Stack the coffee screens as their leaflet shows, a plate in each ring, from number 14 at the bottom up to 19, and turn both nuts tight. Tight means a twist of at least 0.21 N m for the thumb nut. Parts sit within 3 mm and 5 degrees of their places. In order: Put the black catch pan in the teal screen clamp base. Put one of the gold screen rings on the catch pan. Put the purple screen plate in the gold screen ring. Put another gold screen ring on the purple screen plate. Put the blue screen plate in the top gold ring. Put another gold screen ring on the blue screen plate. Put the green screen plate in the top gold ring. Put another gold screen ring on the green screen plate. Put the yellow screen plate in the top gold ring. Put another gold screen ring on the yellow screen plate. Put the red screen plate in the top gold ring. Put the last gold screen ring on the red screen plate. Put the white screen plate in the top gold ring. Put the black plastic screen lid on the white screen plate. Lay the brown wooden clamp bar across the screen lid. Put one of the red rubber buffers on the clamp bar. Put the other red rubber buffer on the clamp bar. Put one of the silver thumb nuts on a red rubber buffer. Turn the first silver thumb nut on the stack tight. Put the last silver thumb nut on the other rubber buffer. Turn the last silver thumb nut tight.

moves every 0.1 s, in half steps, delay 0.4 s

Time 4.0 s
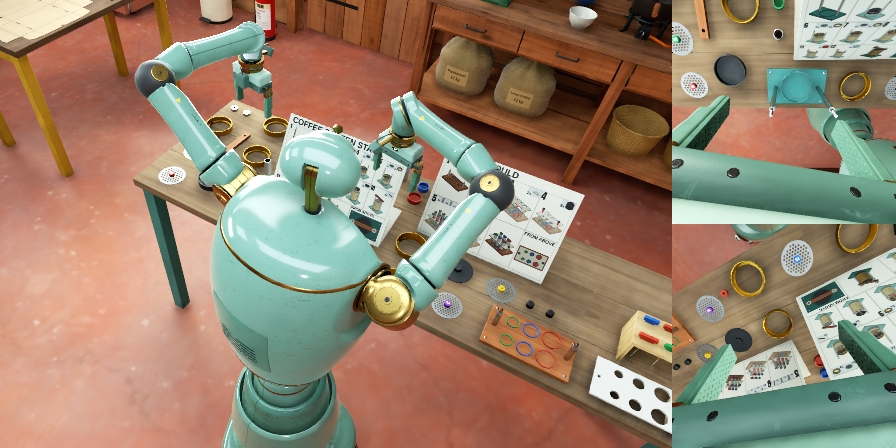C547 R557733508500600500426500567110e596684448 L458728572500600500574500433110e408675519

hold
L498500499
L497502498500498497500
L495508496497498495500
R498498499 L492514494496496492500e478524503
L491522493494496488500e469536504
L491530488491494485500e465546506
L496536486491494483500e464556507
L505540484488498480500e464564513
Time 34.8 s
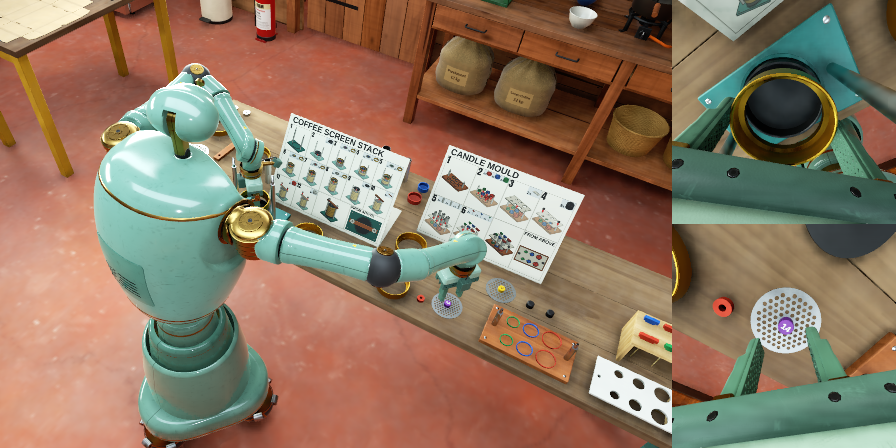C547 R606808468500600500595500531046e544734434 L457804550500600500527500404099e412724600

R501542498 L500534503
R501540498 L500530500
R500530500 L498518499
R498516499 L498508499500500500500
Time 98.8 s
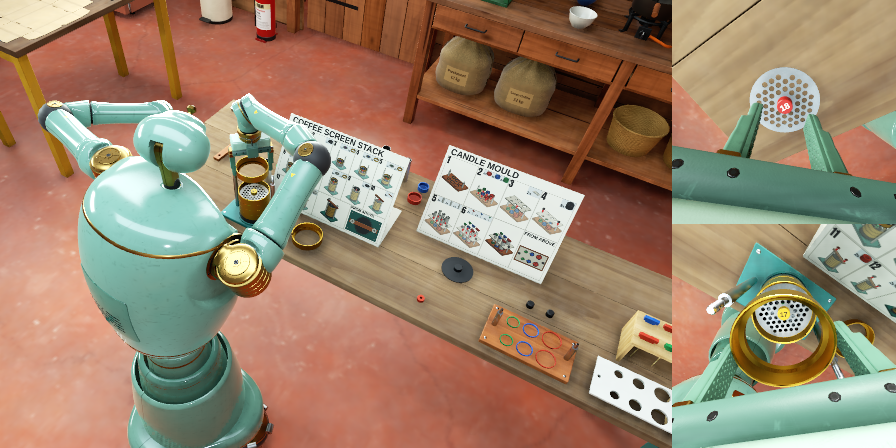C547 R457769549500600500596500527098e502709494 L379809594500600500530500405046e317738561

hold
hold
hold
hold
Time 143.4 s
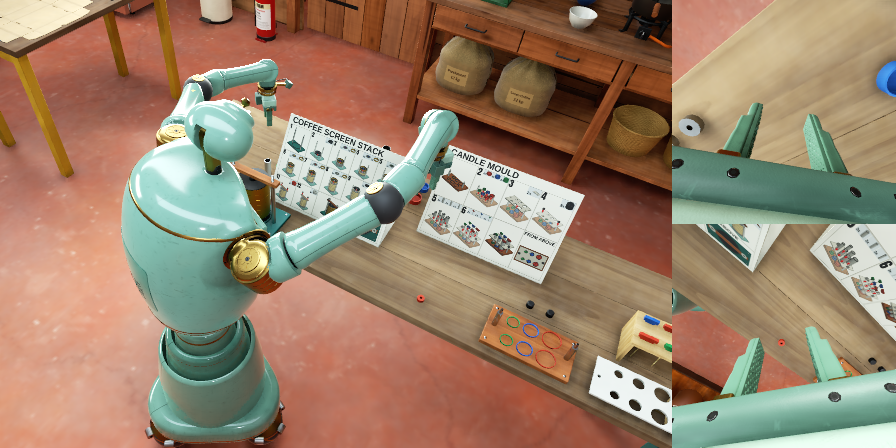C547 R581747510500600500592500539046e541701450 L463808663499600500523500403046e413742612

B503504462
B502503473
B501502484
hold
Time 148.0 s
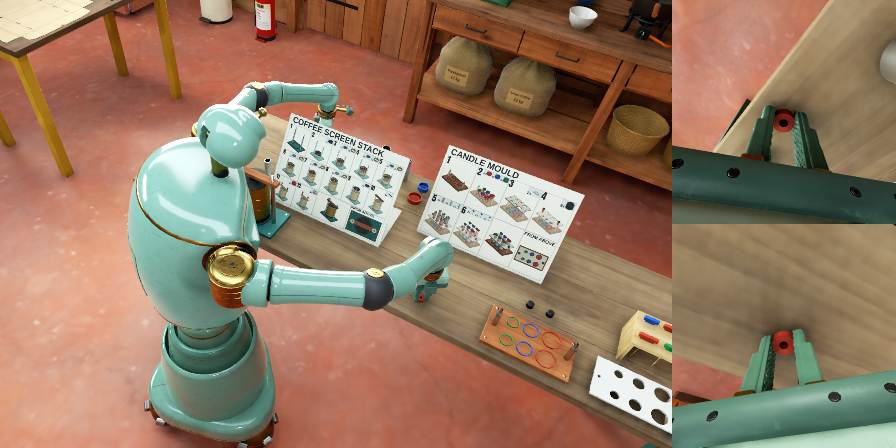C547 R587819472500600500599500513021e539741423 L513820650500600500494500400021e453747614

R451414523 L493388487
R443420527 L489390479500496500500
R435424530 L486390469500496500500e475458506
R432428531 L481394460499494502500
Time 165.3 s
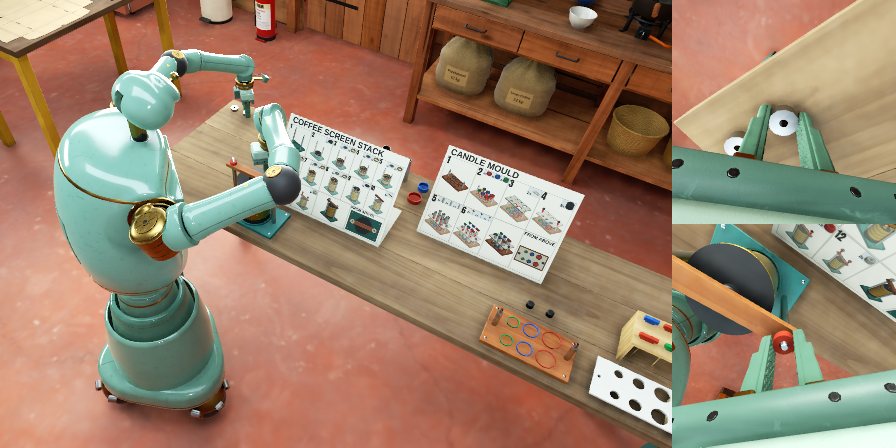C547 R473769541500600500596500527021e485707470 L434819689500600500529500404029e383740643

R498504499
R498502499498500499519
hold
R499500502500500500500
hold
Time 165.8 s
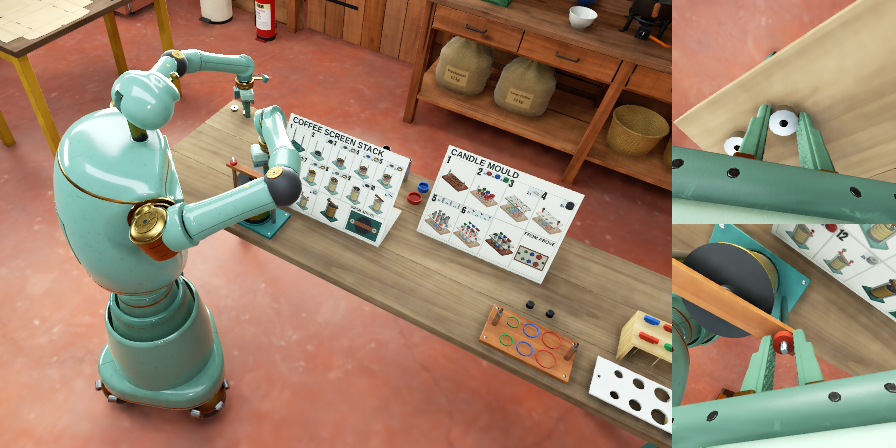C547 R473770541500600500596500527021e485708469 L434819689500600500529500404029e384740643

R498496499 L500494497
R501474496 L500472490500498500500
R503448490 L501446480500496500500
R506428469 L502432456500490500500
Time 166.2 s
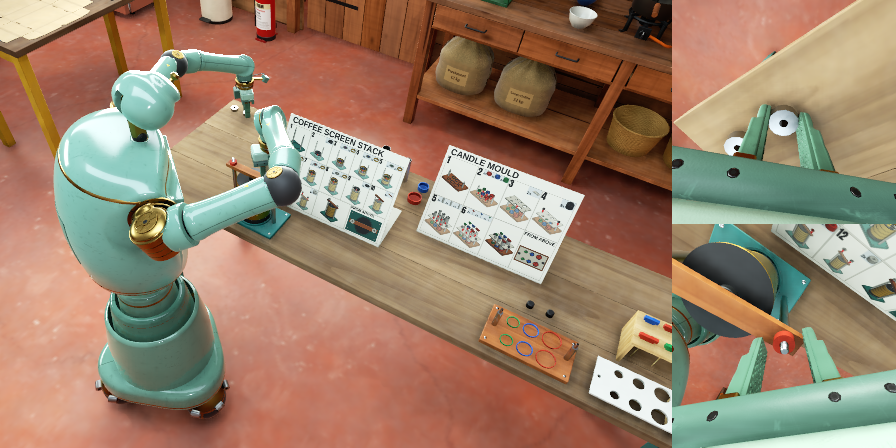C547 R473770540500600500596500527039e485708470 L434819689500600500529500404029e383740643

R511420447 L503428431500486500500
R520432424 L504434414500482500500
R524454412 L503444406498480499500
R522474418 L505454400497478500500
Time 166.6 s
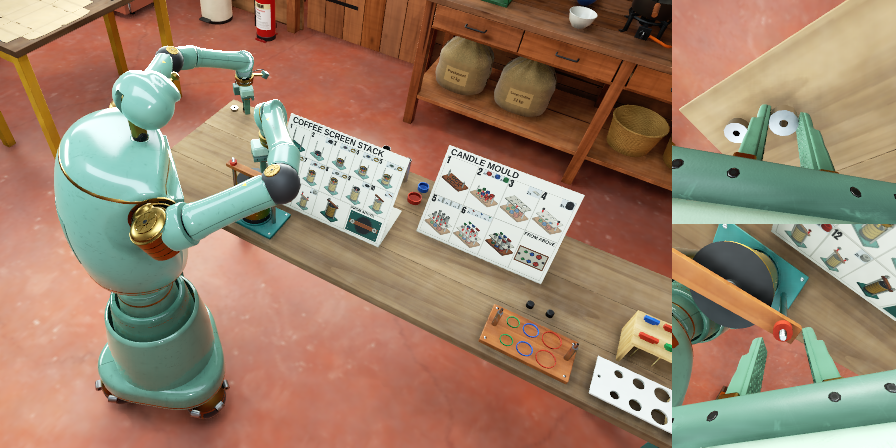C547 R473763539500600500596500527040e484705468 L434812686500600500531500405029e380737644

R516488434 L507458398497478500500e480484499
R509496463 L507460398497478500500e490482500
R503498487 L505462397497478500500e493484499
L505462397497478500500e500486500
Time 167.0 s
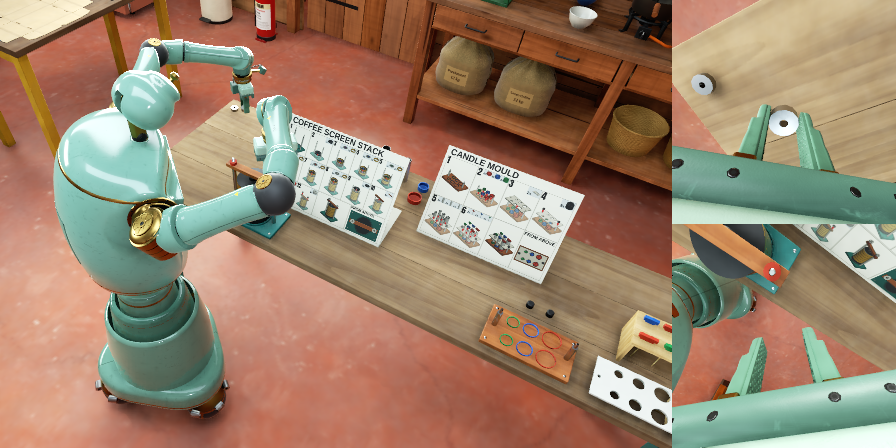C547 R478751523500600501596499527040e482698453 L435799667501600501544501410029e369731644

R498500499 L505462397497480500500e511482499
L506462395497478500500e519474495
L506462395498478499500
L507464398497480500500
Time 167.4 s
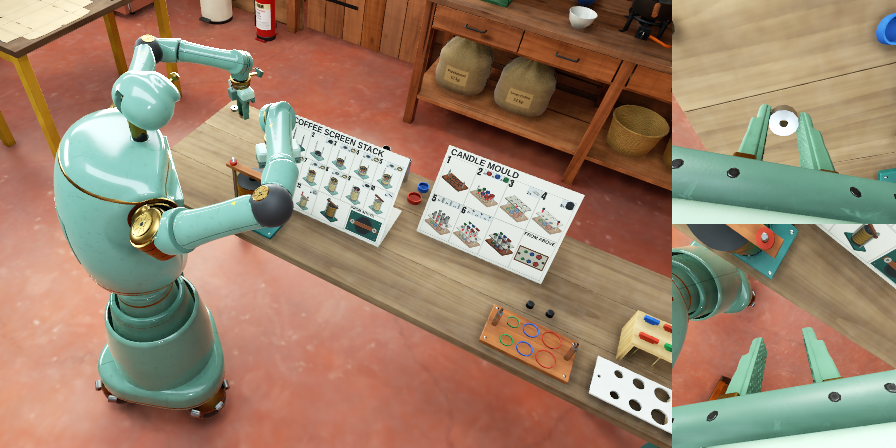C547 R479750516500600501596500527040e481698444 L437792648500600501556500417029e365728644

L505464397497480500500
L506462395497478500500
L506462395499478502500
L506462395499478502500e558440475
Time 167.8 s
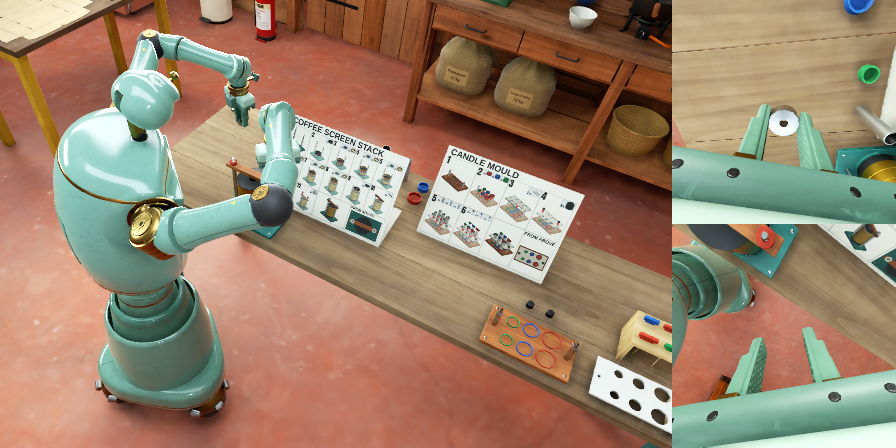C547 R479750516500600500596500527040e481698444 L439784627501600501568500427029e369723644

L506462395498478499500e557434466
L505462397498478499500
L503462396497478500500
L505462397497480500500
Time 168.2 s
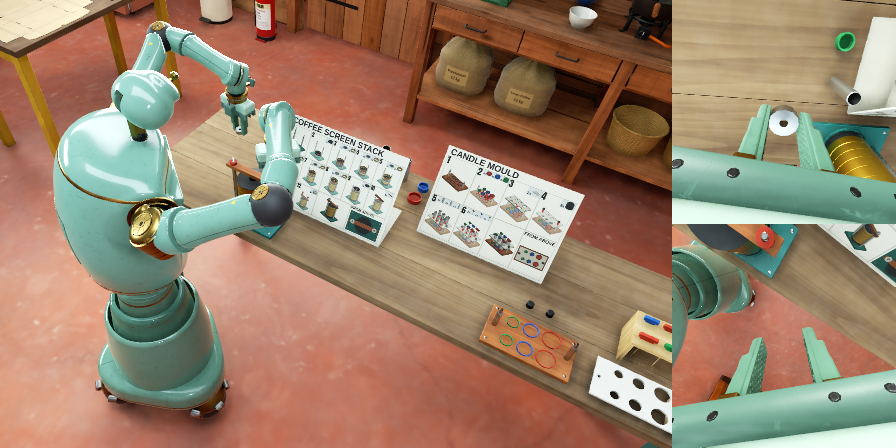C547 R479750516500600500596500527040e481697444 L441775602500600501580501440029e379714641

L507464401497480500500
L506468415497482500500
L505476433497486500500
L501486460
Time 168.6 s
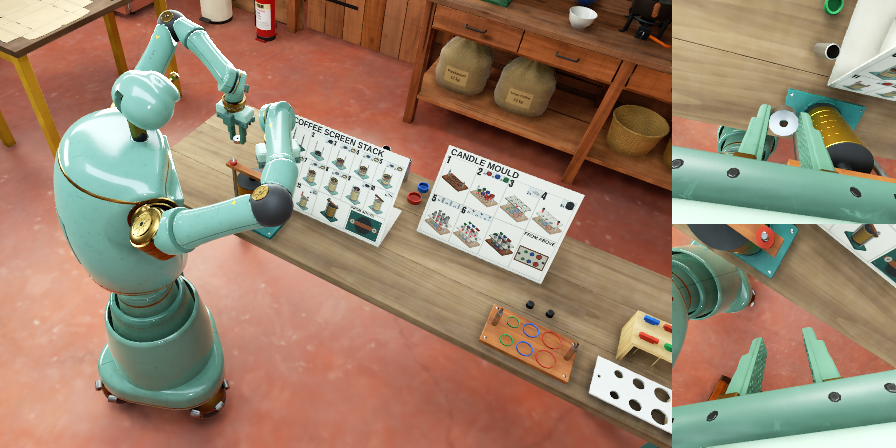C547 R479750516500600500596500527040e481698444 L442767581500600501589501454029e391700632

L501494486498498499500
L500498497
hold
L498500496
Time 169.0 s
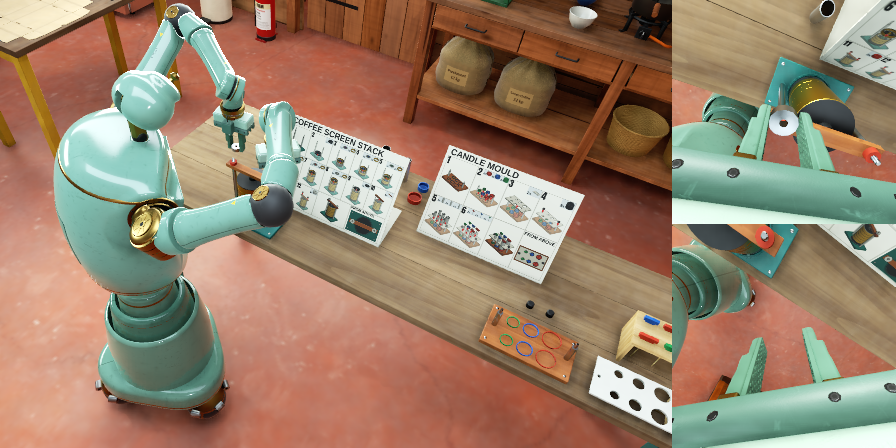C547 R479750516500600500596500527040e481698444 L443762566500600501593501464029e401689621

L492502481
L485506468
L487512472
L492516484
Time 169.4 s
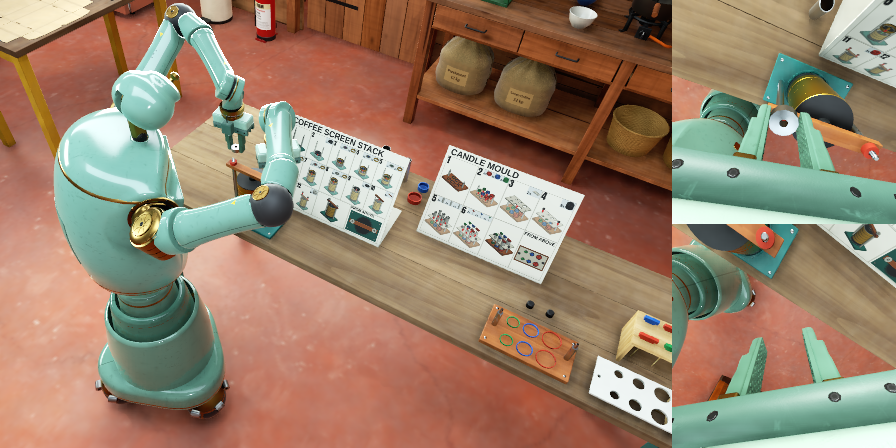C547 R479750516500600500596500527040e481698444 L443761564500600500594500465029e402688620

L497518498
L497516500
L498516499
L498516499
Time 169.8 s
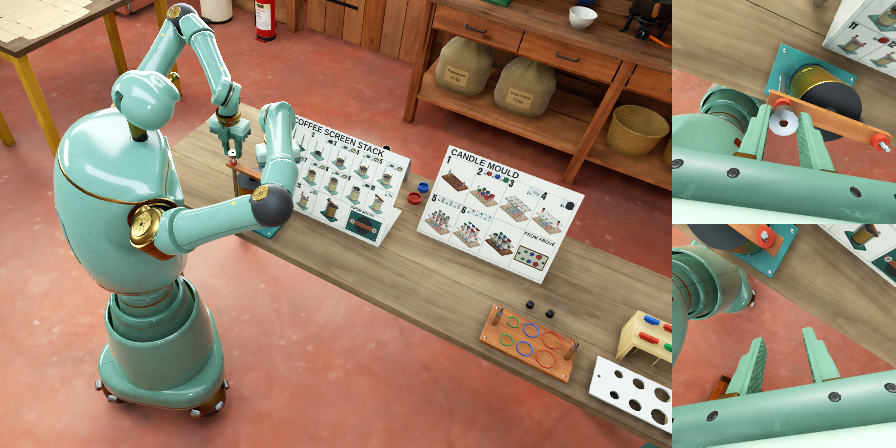C547 R479750516500600500596500527040e481698444 L441763559500600501593500464029e404687617

hold
L497508498497500500500
hold
hold
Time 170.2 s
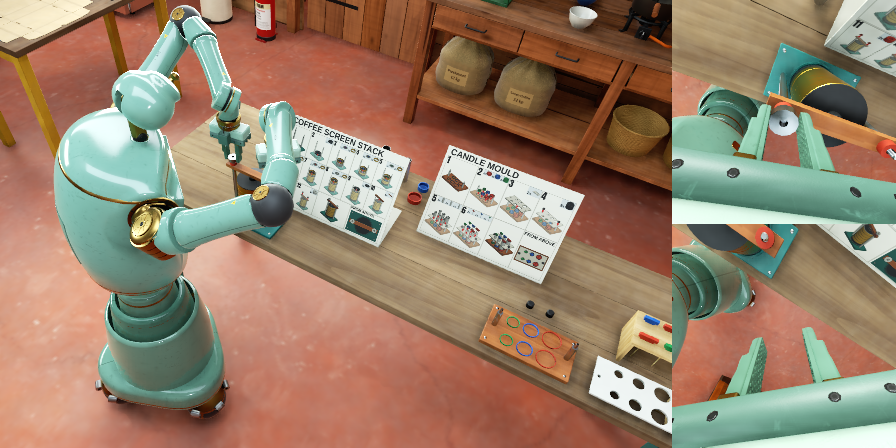C547 R479750516500600500596500527040e481698444 L441766559500600501594500465029e406688617

L497508498500548500500
L497508498502598501500
L497508498500618503500
L497508498500618503500
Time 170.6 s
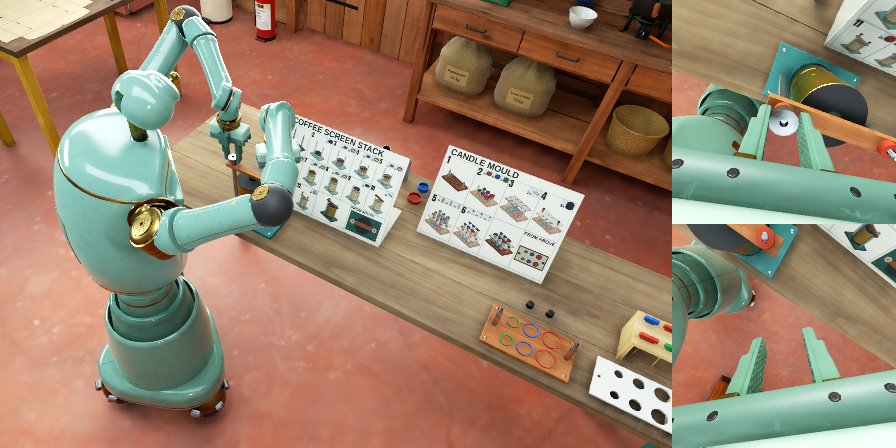C547 R479750516500600500596500527040e481698444 L441767559500600500594500465029e406688617

L497506498500620500500
L497506498500618500500
L497506498502620501500e523558516
L497506498502618501500
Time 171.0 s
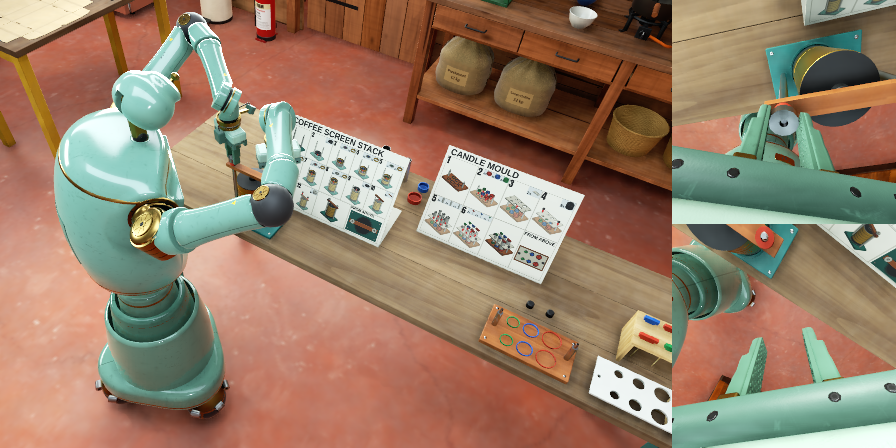C547 R479750516500600500596500527040e481698444 L442767559500600500551500414029e409695620

L497506498502618501500
L497506498502618501500
L497506498502618501500
L498506499502618501500e520558503
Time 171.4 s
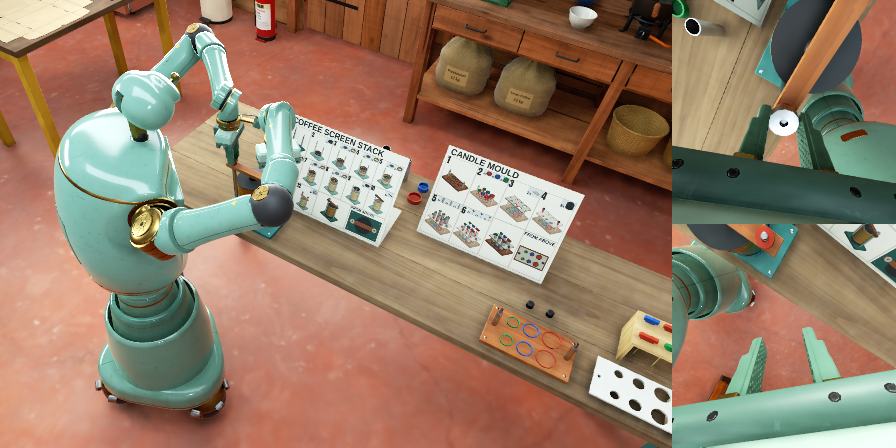C547 R479750516500600500596500527040e481698444 L442767559501600500478500403029e412705624

L498506499502618501500
L498506499501618498500
L498506499501620498500
L498506499501620498500e517560495
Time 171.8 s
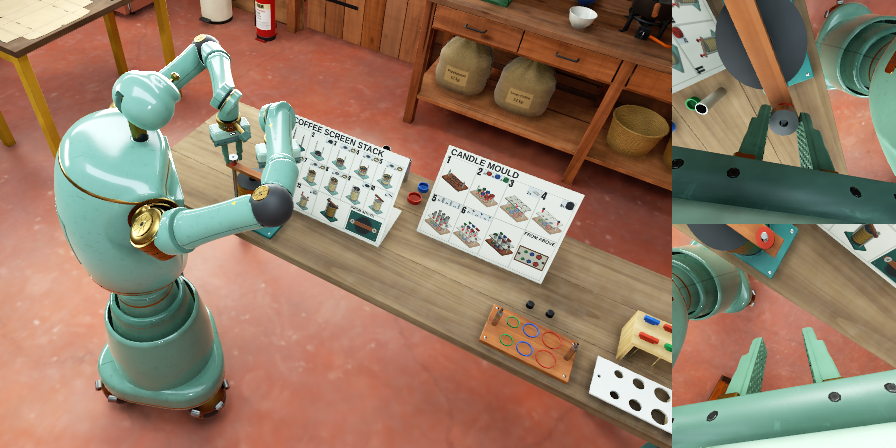C547 R479750516500600500596500527040e481698444 L441767559500600500411500454029e416715626

L498506499500618500500
L500506497500618500500e509534495
L500506497500618500500e503514500
L500506497500620500500e500504500
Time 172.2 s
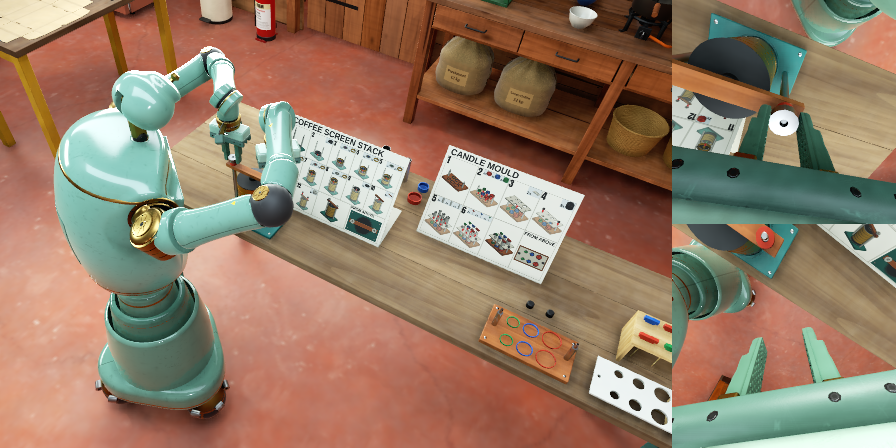C547 R479750516500600500596500527040e481698444 L441767559500600500408500539029e419725626

L500506497501620498500e500506500
L500506497501618498500e501508498
L500506497502620501500e501506498
L500504497502620501500e502506497
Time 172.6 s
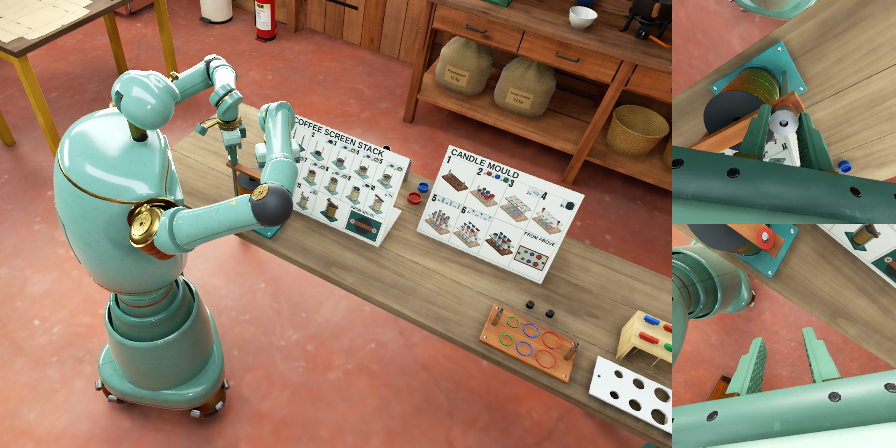C547 R479750517500600500596500527040e481698444 L441767559500600500470500595029e421732625

L500504497500620500500e501508498
L501504496500618500500e502504497
L499504494501618498500
L498504496501612498500
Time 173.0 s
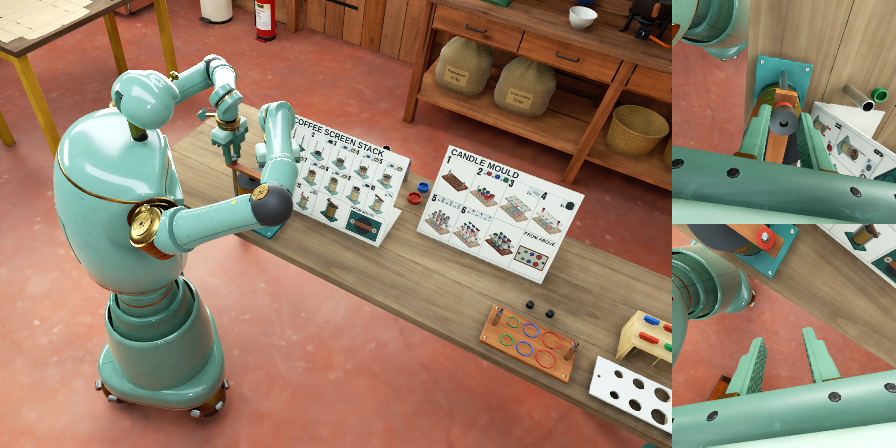C547 R479750517500600500596500527040e481698444 L441767559500600500563500578029e421732625

L498504496500570500500
L498504496500528500500
hold
hold
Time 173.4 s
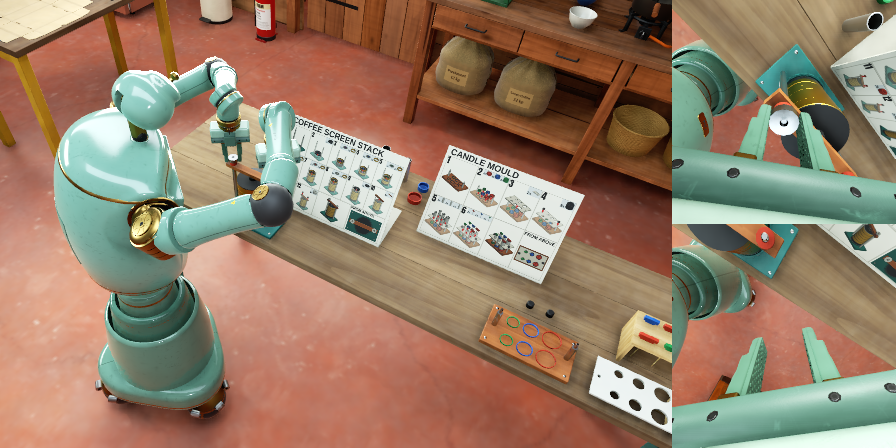C547 R479750516500600500596500527040e481698444 L441767559500600500600500503029e422733625

L498500496
L498496496
L498494496
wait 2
L498498496
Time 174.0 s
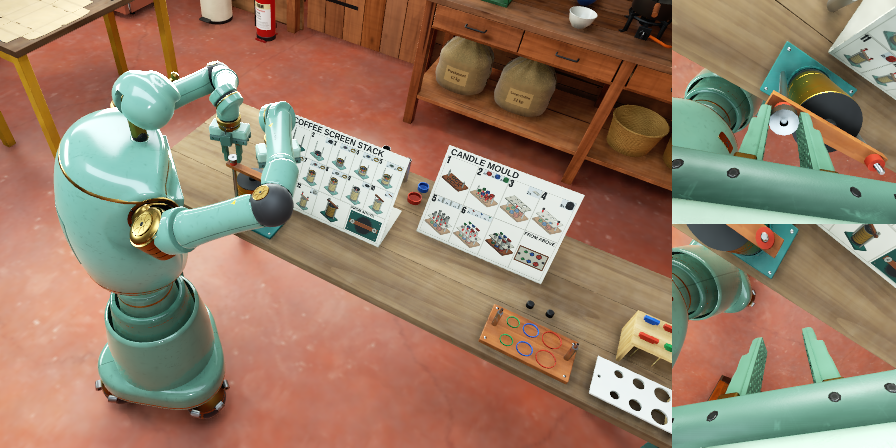C547 R479750517500600500596500527040e481698444 L441767559500600500598500481029e423736624

L498502496500500500515
L498502496500500500512
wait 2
L499500502500492500500
L499500502500452500500
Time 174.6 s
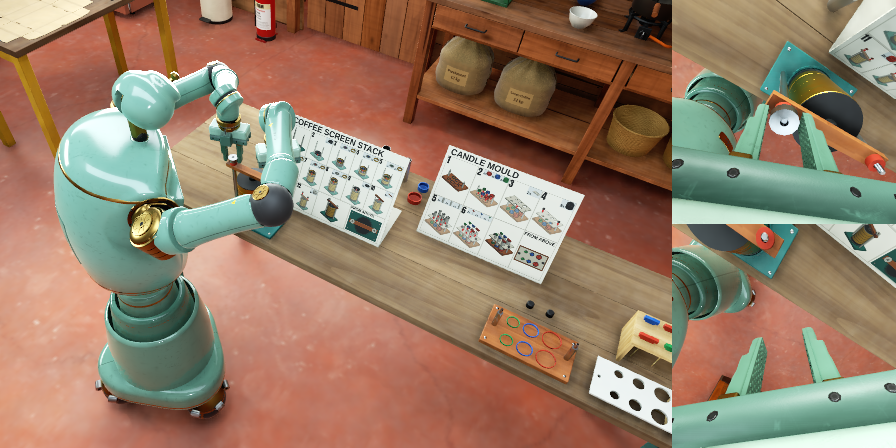C547 R479750517500600500596500527040e481698444 L441767559500600500598500481034e423736624

L500500500498408499500
L500498500498384499500
L500498500497382500500
L500498500497382500500
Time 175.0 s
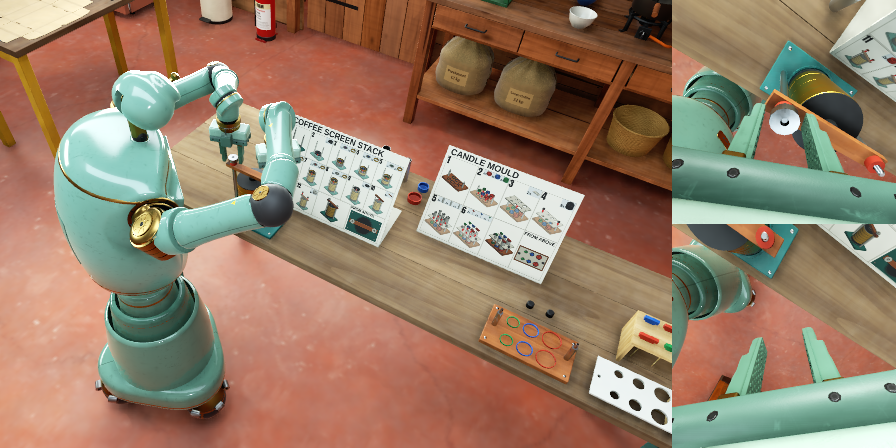C547 R479750516500600500596500527040e481698444 L441768559500600500599500484041e423736624

L500498500498382499500
L497498500500380500500
L497498500500382500500
L500498500498382499500
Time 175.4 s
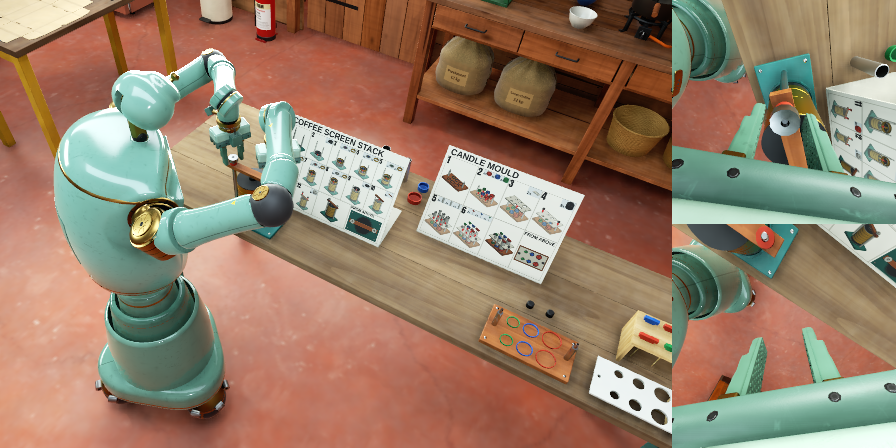C547 R479750516500600500596500527040e481698444 L441768559500600500576500565041e420727626

L500498500498382499500
L499500502497382500500
L499498502497380500500
L500498500500380500500
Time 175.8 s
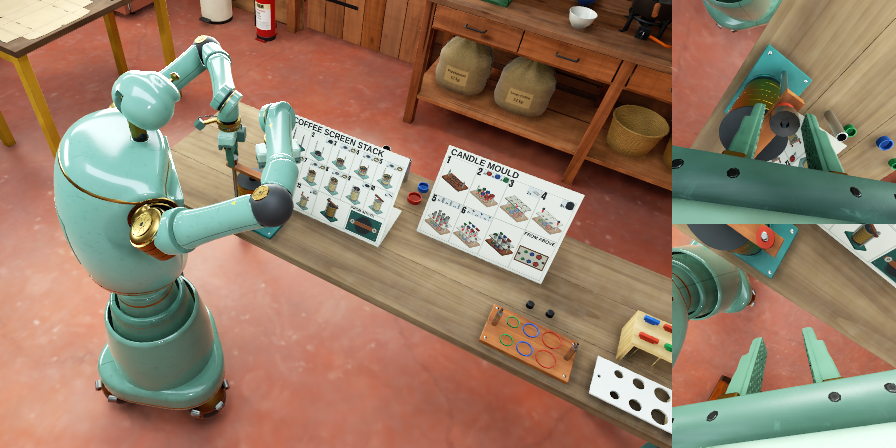C547 R479750516500600500596500527040e481698444 L441768559500600500497500600041e416716626

L498498499500380500500
L498500499500382500500
L499498502498384499500
L499498502498380499500
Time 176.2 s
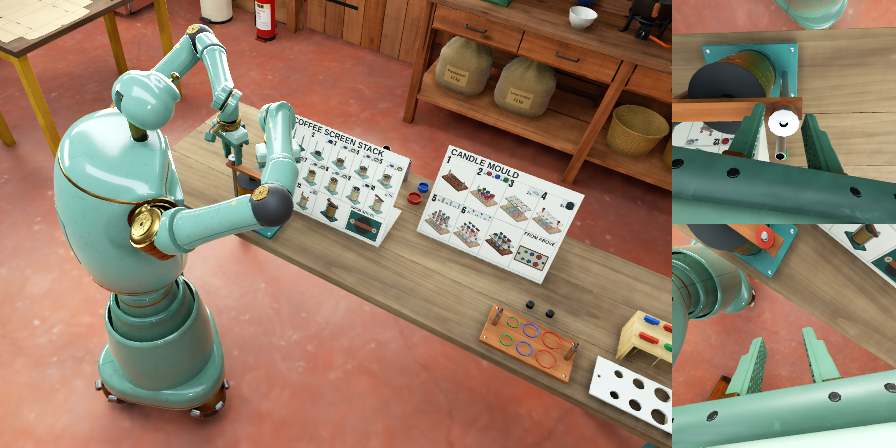C547 R479750516500600500596500527040e481698444 L441768559500600500421500561041e412706625

L499498502498380499500
L500500500500382500500
L500498500499382502500e484460475
L498498499498382499500e491478485
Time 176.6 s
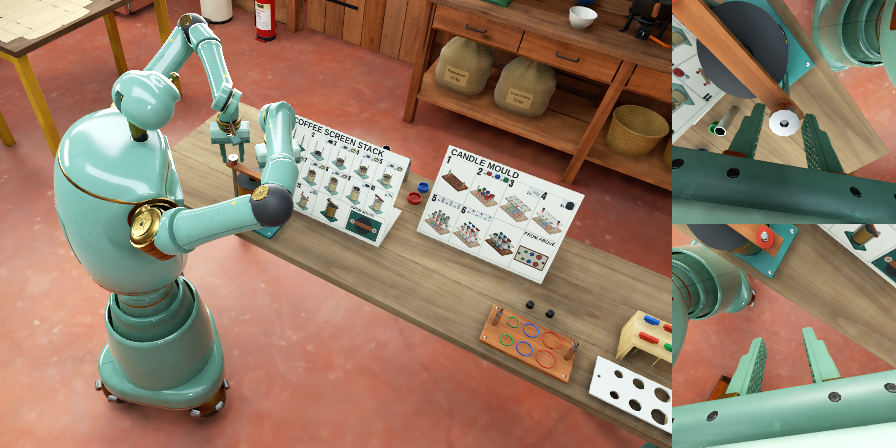C547 R479750516500600500596500527040e481698444 L441768559500600500401500488041e409696621

L500498500498380499500e497494498
L499500502498380499500e500504503
L499500502498382499500e499502502
L498498499498382499500e500500500
